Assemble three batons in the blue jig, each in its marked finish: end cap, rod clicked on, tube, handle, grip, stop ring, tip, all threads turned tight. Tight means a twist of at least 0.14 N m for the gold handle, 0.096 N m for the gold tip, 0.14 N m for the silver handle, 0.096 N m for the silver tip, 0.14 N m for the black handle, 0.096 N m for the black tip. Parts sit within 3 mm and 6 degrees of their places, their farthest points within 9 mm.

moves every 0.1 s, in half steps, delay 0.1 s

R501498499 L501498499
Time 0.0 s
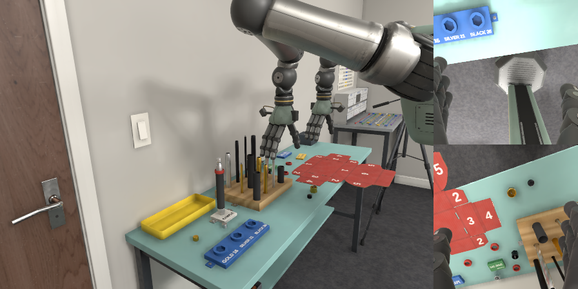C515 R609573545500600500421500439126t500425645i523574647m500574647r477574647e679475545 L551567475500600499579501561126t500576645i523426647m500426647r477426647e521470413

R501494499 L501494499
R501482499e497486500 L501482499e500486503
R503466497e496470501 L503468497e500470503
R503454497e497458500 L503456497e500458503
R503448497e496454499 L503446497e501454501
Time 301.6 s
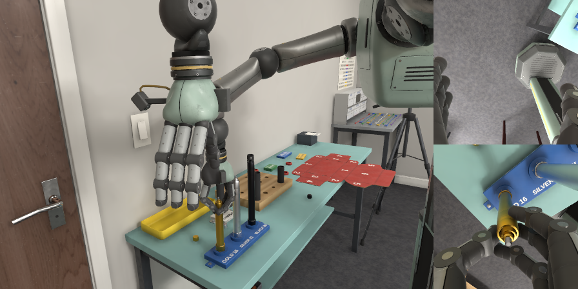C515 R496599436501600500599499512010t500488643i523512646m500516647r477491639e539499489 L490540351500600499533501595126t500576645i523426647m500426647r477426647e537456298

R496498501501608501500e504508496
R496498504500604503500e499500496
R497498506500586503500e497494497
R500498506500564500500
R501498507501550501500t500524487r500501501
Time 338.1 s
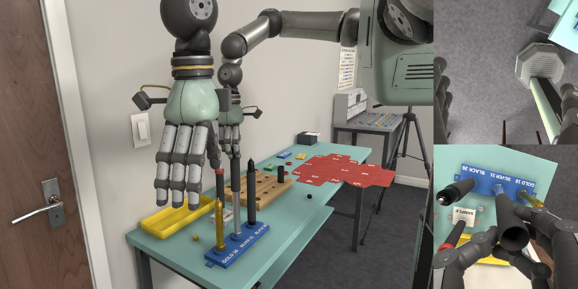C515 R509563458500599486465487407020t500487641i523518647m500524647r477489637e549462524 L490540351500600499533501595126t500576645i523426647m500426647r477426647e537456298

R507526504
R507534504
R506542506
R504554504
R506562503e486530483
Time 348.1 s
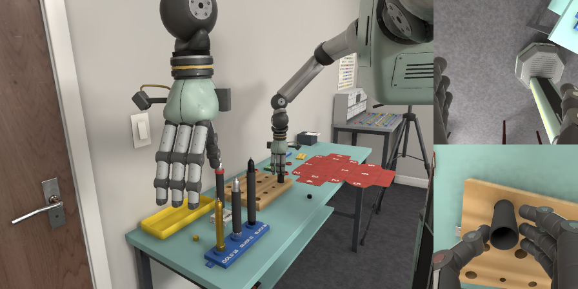C515 R566617558500600499464499407028t500476645i523522647m500522647r477523647e618489565 L490540351500600499533501595126t500576645i523426647m500426647r477426647e537455298

R501498499t500501500i500494500m500499500r500494500
Ri500494499r500494499
Ri500494500r500494500
Ri500494500m500499499r500495500
Ri500499499r500495500
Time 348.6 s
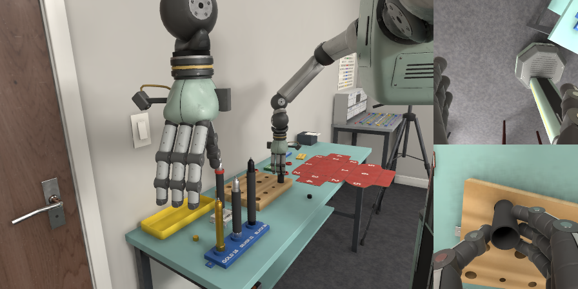C515 R566616558500600499464499407026t500477646i523515647m500521647r477514647e618489565 L490540351500600499533501595126t500576645i523426647m500426647r477426647e537455298

Rr500495500
Ri500501499r500495500
Rr500495500
Rr500495500
Rt500516494i500492498m500492498r500493497
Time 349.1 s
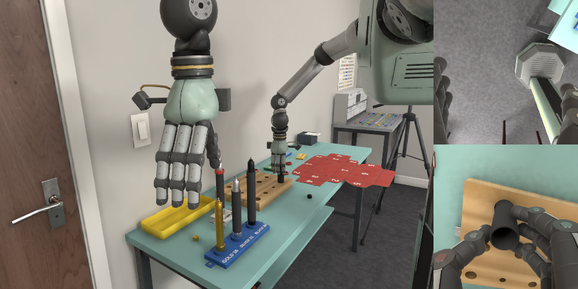C515 R566617558500600499464499407027t500476646i523515647m500521647r477507647e618489565 L490540351500600499533501595126t500576645i523426647m500426647r477426647e537455298

Rt500531485i500484494m500483494r500487493
R501496499t500539476i500478490m500476490r500482489
R501486499t500535478i500477489r500487492
R501474499t500534480i500475488m500473489
R496452496t500532481i500474487m500471488r500498499e509480503
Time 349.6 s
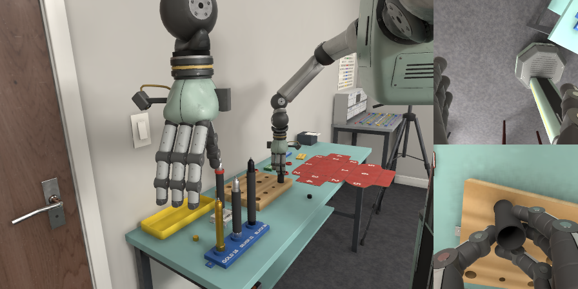C515 R566615558500600499464499407020t500485642i523516647m500522647r477489637e619488565 L490540351500600499533501595126t500576645i523426647m500426647r477426647e537455298

R484432487i500473487r500500501e510470504
R463424469
R442422451
R425428437
R419438431
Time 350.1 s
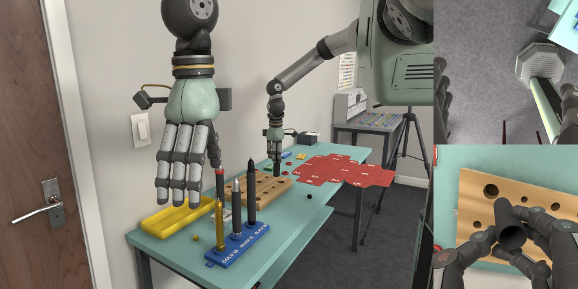C515 R556596550500600499464499407020t500485642i523516647m500522647r477489638e614482566 L490540352500600499533501595126t500576645i523426647m500426647r477426647e537456298

R419444428t500531483
R420448424e407482481
R423450421e407480475
R425452420499498501500e409482472
R425454417e411486465
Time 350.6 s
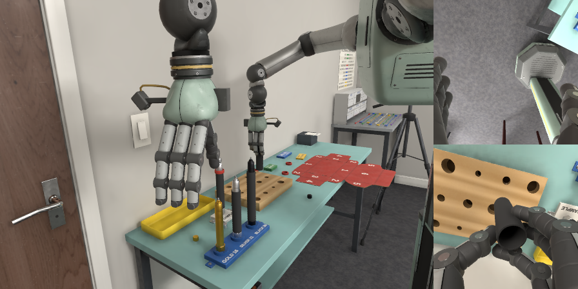C515 R534582529500600499464499407020t500484643i523516647m500522647r477489638e591477560 L490540351500600499533501595126t500576645i523426647m500426647r477426647e537456298

R427454414496500501500e413482457
R432456410
R436458406496500501500e415472444
R440460404496500501500e420466441
R447460403496500501500e429474441
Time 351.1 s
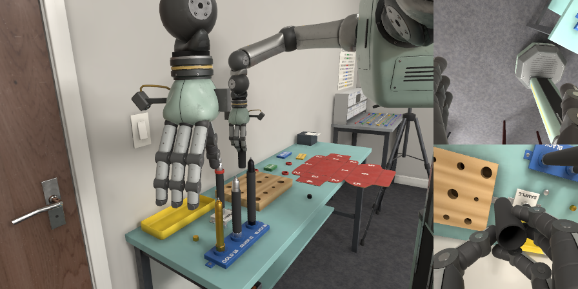C515 R514570504499600496465496406020t500484643i523516647m500522647r477489638e568470547 L490540351500600499533501595126t500576645i523426647m500426647r477426647e537456298

R451462398496500501500e430470431
R453464397497500503500t500530483i500472486m500470487e434466427
R457466396497500503500e442478428
R463468393496500501500e444488423
R465472390496500501500
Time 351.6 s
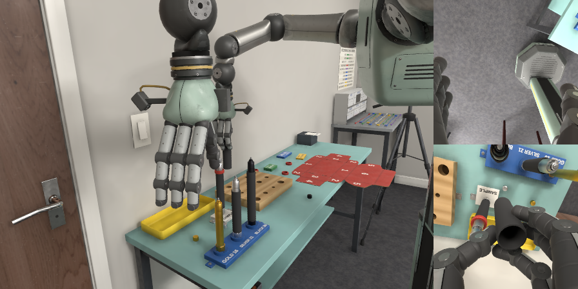C515 R501561475498600493465493407020t500484643i523515647m500522647r477489638e551463527 L490540351500600499533501595126t500576645i523426647m500426647r477426647e537456297

R468476390
R472484394
R475494400499500501500
R483510421
R488520444
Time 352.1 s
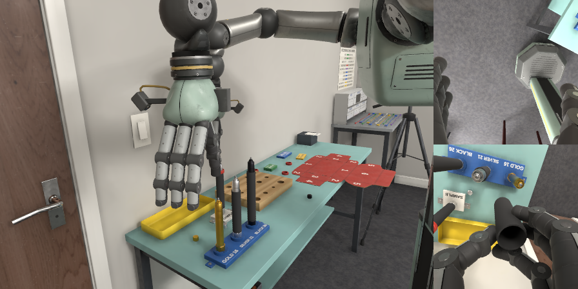C515 R492558444498600492465491407020t500484643i523515647m500522647r477489638e540465505 L490540351500600499533501595126t500576645i523426647m500426647r477426647e537456298

R494522469
R499518487
R501510499
Rt500529484i500472485m500470486
hold
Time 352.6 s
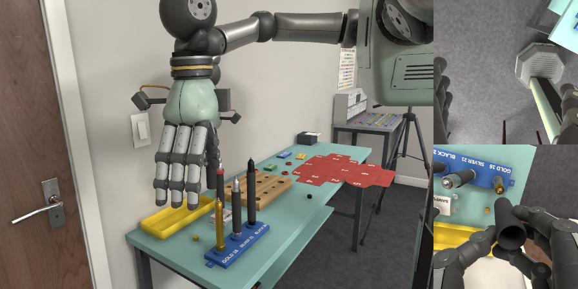C515 R491562440497600491465491407020t500484643i523515647m500522647r477489638e539468500 L490540351500600499533501595126t500576645i523426647m500426647r477426647e537456298

hold
hold
hold
R506498503
hold
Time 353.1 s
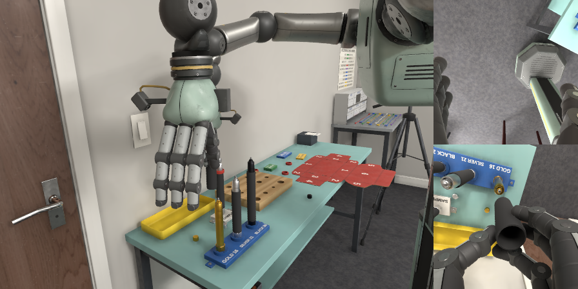C515 R491562439497600491465491407020t500484643i523515647m500522647r477489638e539468500 L490540351500600499533501595126t500576645i523426647m500426647r477426647e537456298

hold
hold
R506502503
R507508501
R510514501499500499500e499504496
R513520501497500497500
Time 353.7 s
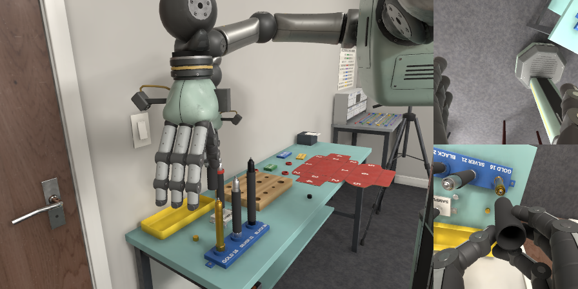C515 R491563440497600491465491407020t500484643i523515647m500522647r477489638e539468501 L490540351500600499533501595126t500576645i523426647m500426647r477426647e537456298

R514522500499500496500
R514522500499500496500t500529485i500471484m500470486
R511514500497500497500
R507510501
R504510501
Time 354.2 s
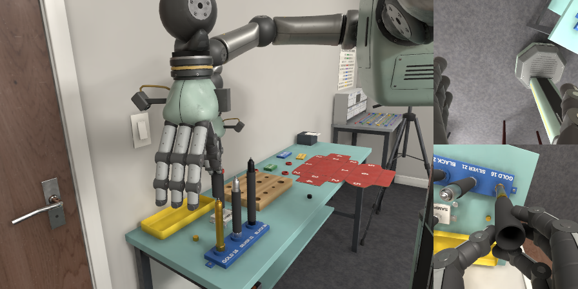C515 R494569439501599489464490407020t500483644i523514646m500521646r477489638e539472501 L490540351500600499533501595126t500576645i523426647m500426647r477426647e537456298

R504514501
R504514501
R504512501
R503508503
R503506503
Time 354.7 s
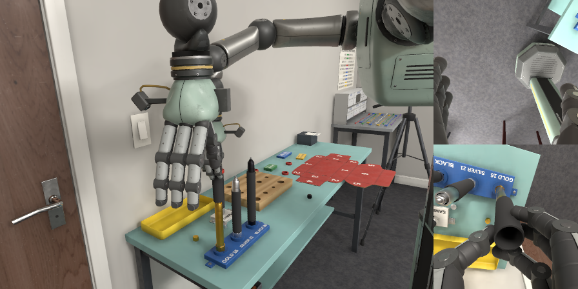C515 R494573439501599489464490407020t500483644i523514646m500521646r477489638e538474501 L490540351500600499533501595126t500576645i523426647m500426647r477426647e537456298

hold
hold
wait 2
R503498503
R501500504
R501504504
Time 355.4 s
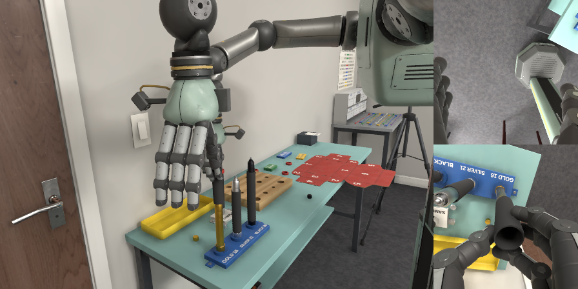C515 R494573439501599489465490407020t500483644i523514646m500521646r477489638e538474501 L490540351500600499533501595126t500576645i523426647m500426647r477426647e537456298

R503506503
R503508500
R504510501
R504498501
hold
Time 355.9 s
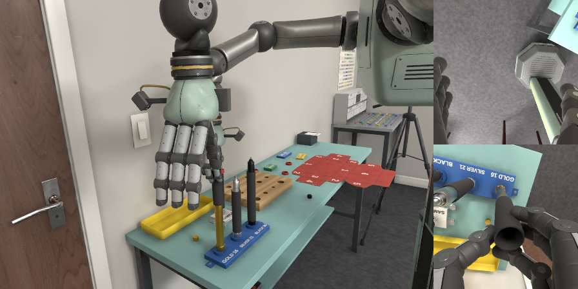C515 R494575440501599489464490407020t500483644i523514646m500521646r477489638e538475501 L490540351500600499533501595126t500576645i523426647m500426647r477426647e537456298

hold
hold
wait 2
R504500501
R503504503
R504510504
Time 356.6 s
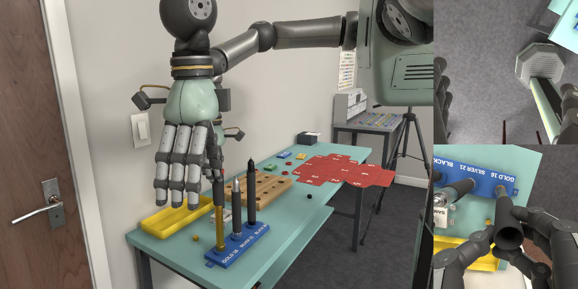C515 R494575440501599489465490407020t500483644i523514646m500521646r477489638e538475501 L490540351500600499533501595126t500576645i523426647m500426647r477426647e537456298

R504516504
R506522506
R506526506
R506534506
R506540506t500535477i500478491m500476492
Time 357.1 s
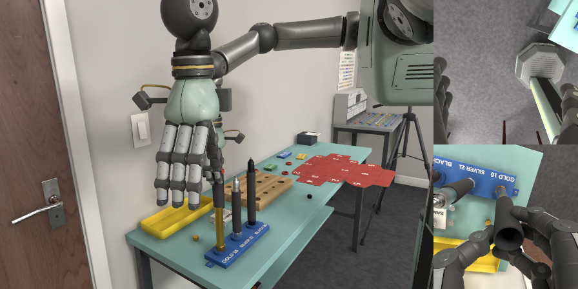C515 R494578440500599488464489407020t500483644i523514646m500521646r477489638e538477501 L491540351500600499533501595126t500576645i523426647m500426647r477426647e537455298

R506540506
R506538506
R506536506
R506530508t500531481m500472490
R506522508
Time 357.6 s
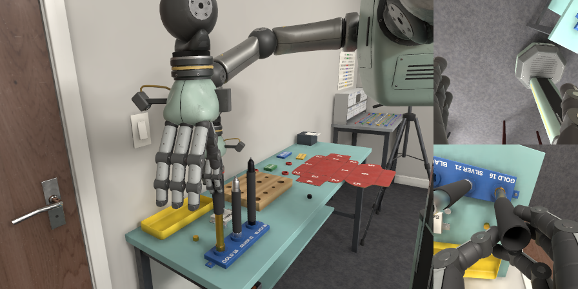C515 R494583440501599487465488407019t500488641i523518647m500525647r477489638e538481501 L490540351500600499533501595126t500576645i523426647m500426647r477426647e537455298

hold
hold
R506522508
R507526510
R509534508
R509540508
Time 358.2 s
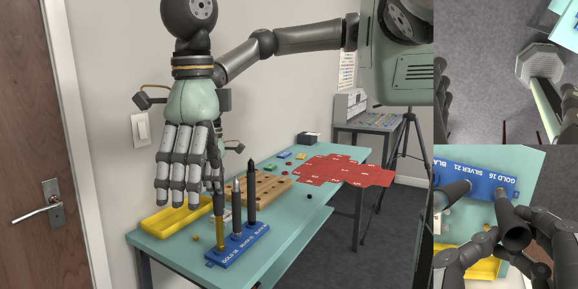C515 R494584440500599487465488407019t500488641i523518647m500525647r477489638e539482501 L490540351500600499533501595126t500576645i523426647m500426647r477426647e537455298

R509550508
R507558510
R507564510
R507568510
R506570508e500538472
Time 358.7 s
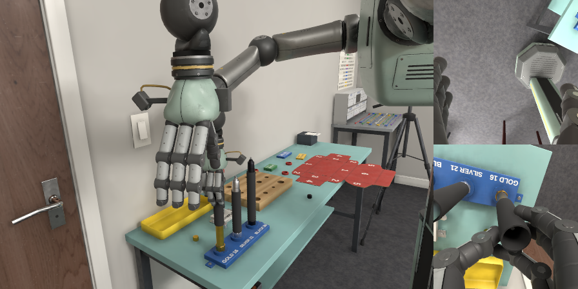C515 R495595440501599487465488407019t500488641i523518647m500525647r477489638e539490499 L490540351500600499533501595126t500576645i523426647m500426647r477426647e537455298

R506570508e500536469
R507568510
R507562510
R506552511
R507544513
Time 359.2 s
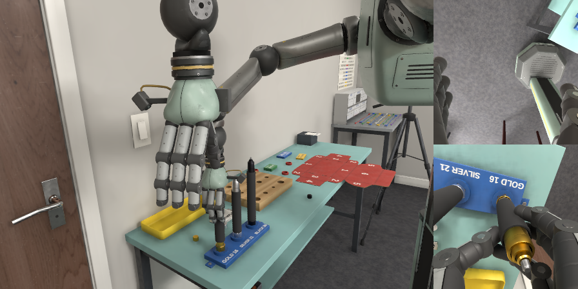C515 R495608440501599487465488407019t500488641i523519647m500526648r477489638e539497495 L490540351500600499533501595126t500576645i523426647m500426647r477426647e537455298

R509536514
R509530514
hold
Rt500527483i500472488m500469489
hold
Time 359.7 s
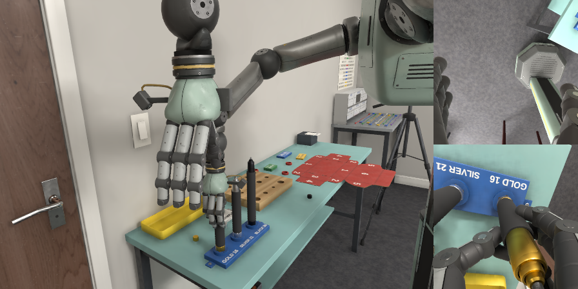C515 R495610441500599486465487407019t500490639i523520647m500527648r477489638e540498495 L491540351500600499533501595126t500576645i523426647m500426647r477426647e537455298

hold
R509528511
R501500501500500500500
hold
hold
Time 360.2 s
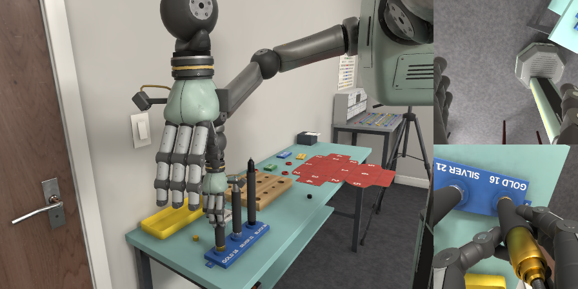C515 R494610440501599485465486407019t500490640i523520647m500527648r477489638e540498496 L490540351500600499533501595126t500576645i523426647m500426647r477426647e537455298

hold
hold
hold
hold
hold
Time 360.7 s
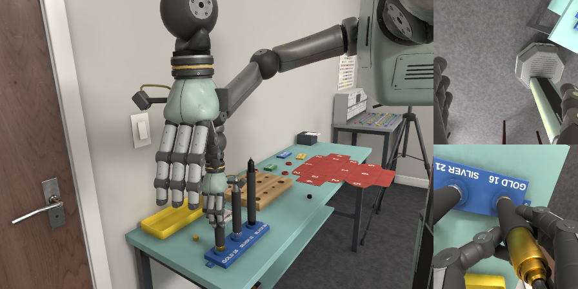C515 R495610440500599486465487407019t500490640i523520647m500527648r477489638e540498496 L490540351500600499533501595126t500576645i523426647m500426647r477426647e537455298

R501498501500500500500
hold
hold
hold
R507514507503502500500t500523487i500475491m500473492
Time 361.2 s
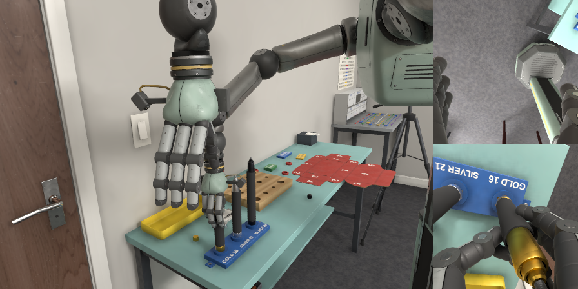C515 R494610440501599486465487407019t500490640i523520647m500527648r477489638e540498496 L490540351500600499533501595126t500576645i523426647m500426647r477426647e537455298

R510528513507502499500t500510495i500489497m500488497
R510528513t500499500i500500501m500500501
R507528510i500501500m500500501r500501500
Rt500498501m500499500r500502500
Rt500498501i500499499
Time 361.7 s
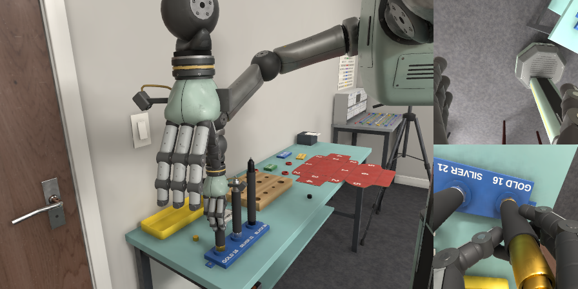C515 R495613441501599488464489407025t500489639i523523648m500532649r477490637e540500494 L490540351500600499533501595126t500576645i523426647m500426647r477426647e537455298

Rt500497501i500500499m500499499r500503501
Rt500491502i500504499m500502498r500510503
Rt500482503i500508499m500505498r500522506
R503496503t500480504i500511499m500508498r500524507
R501484501t500481503i500511499m500511498r500527505
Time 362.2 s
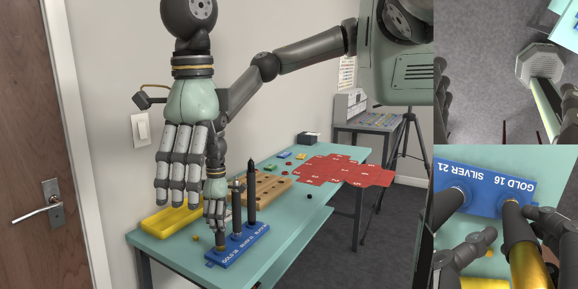C515 R496613442501599489464490407048t500472643i523532646m500538646r477512644e540500494 L490540351500600499533501595126t500576645i523426647m500426647r477426647e537456298

R501468501t500486502i500508500m500510499r500528503
R503440500m500505500r500521502
R504412501t500496501i500501501m500500501
R504382504m500497501e493428530
R507368510m500496501e499412533
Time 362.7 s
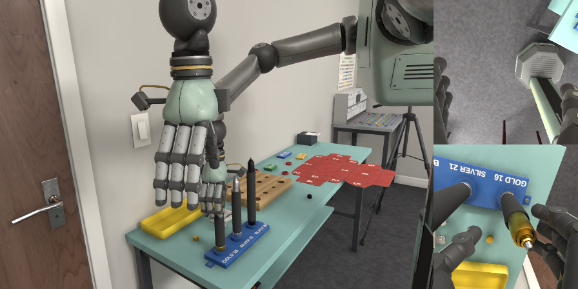C515 R495595442501599489464490407064t500462645i523537647m500544646r477536647e539488501 L490540351500600499533501595126t500576645i523426647m500426647r477426647e537456298

R513374538m500496500r500501500e506418551
R522392569m500497500r500501500
R530424603m500497500
R538452627m500497500
R545480640
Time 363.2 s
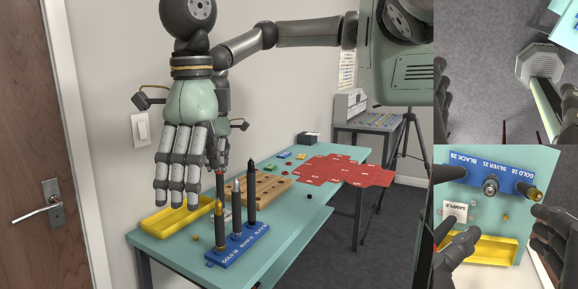C515 R502569467501599489464490407059t500461645i523537647m500538647r477536647e548472523 L490540351500600499533501595126t500576645i523426647m500426647r477426647e537456298

R545494640m500498500e567484592
R548504637503498500500e571488584
R550506634e575494577
R555510633503500500500e578498569
R556514631e581500563
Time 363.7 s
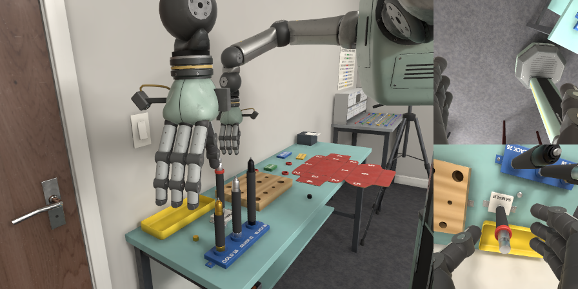C515 R513570501501600490465491407058t500461645i523537647m500537647r477536647e569469547 L490540351500600499533501595126t500576645i523426647m500426647r477426647e537456297

R559514631503500500500
R563516630504500499500
R570520628506500500500
R570520623
R576522620504500501500e586506529
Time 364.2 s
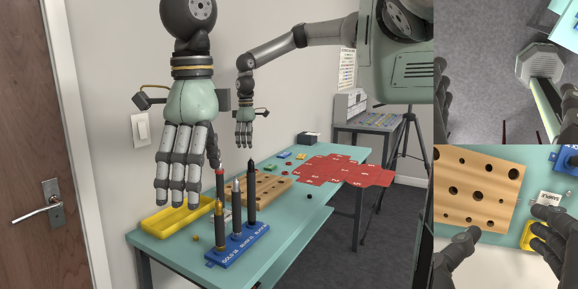C515 R532576540500600493465494407058t500461645i523537647m500537647r477536647e595471561 L490540351500600499533501595126t500576645i523426647m500426647r477426647e537455297

R579524617506502500500e579506522
R581528614e578514518
R584532611504500499500e575524515
R588538610506500500500e575530509
R590542606e565522505
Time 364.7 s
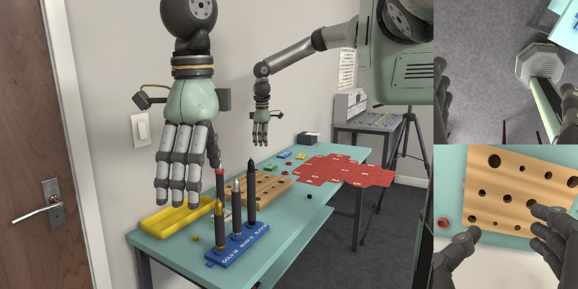C515 R555585571500600497464498407058t500461645i523537647m500537647r477536647e617476566 L490540351500600499533501595126t500576645i523426647m500426647r477426647e537455298

R587548600e552526501 Le497498503
R585554596504500501500
R587568591
R581578586
R568588573
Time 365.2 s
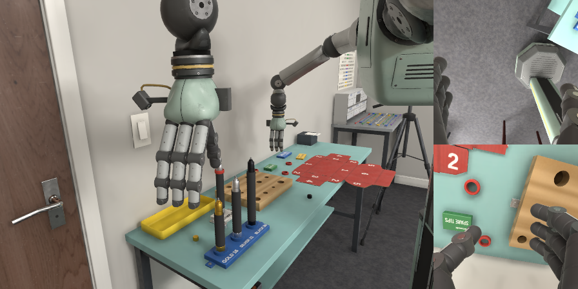C515 R578604597500600499464499407058t500461645i523537647m500537647r477536647e627483566 L490540352500600499533501595126t500576645i523426647m500426647r477426647e537456298

R553592558
R536588538503500500500
R523574520
R510550507
R506530500
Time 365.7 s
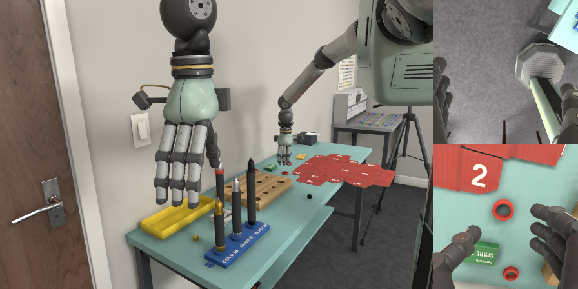C515 R585623605500600499464499407058t500461645i523537647m500537647r477536647e617494564 L490540352500600499533501595126t500576645i523426647m500426647r477426647e537456298

R501514499
R501502499
hold
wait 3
R500498497
hold
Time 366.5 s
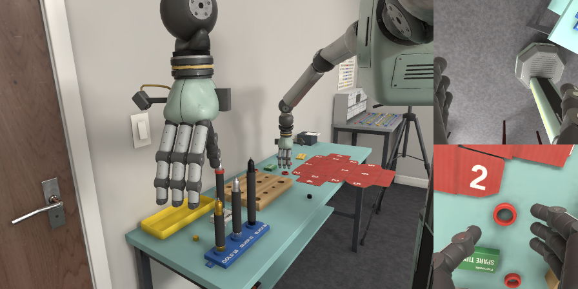C515 R585625605500600500464500407058t500461645i523537647m500537647r477536647e616496564 L490540352500600499533501595126t500576645i523426647m500426647r477426647e537455298

R500498497
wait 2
R501504499t500504500i500496500m500496500r500497500
R501512499t500505499i500497499m500498500r500498500
R499522499t500517497i500491499m500491499r500491499
R500530500t500502500i500498500m500498500r500498500
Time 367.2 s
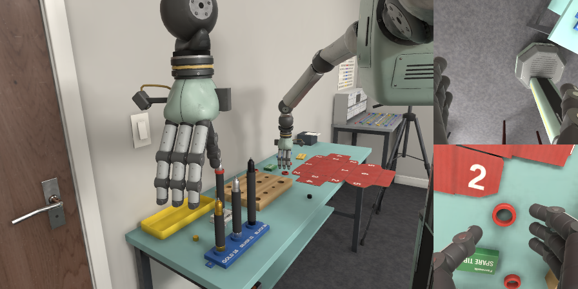C515 R584627605500600499464500407052t500465645i523534647m500535647r477535647e614498563 L490540352500600499533501595126t500576645i523426647m500426647r477426647e537455298

R501534499
R501532499i500502500
R501524499
R501516499
hold
